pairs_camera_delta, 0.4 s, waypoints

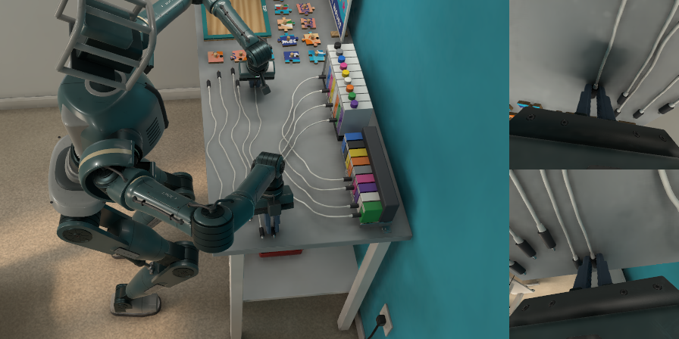R 48 159 1526, 5 82 57, 97 -17 16, 11. L 1 -284 1839, -6 27 96, -100 6 -8, 11. Base. Camera 1348, 3 -58 -81

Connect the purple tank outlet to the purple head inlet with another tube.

R: position x=+31 y=-37 z=-28 rotation rx=+0.6 ry=-10.2 rz=-14.3 grip=-11 | L: position x=+36 y=+4 z=-66 rotation rx=-0.8 ry=+11.5 rz=+15.5 grip=-11 | base forward=+0 left=+0 turn_left=+0.0
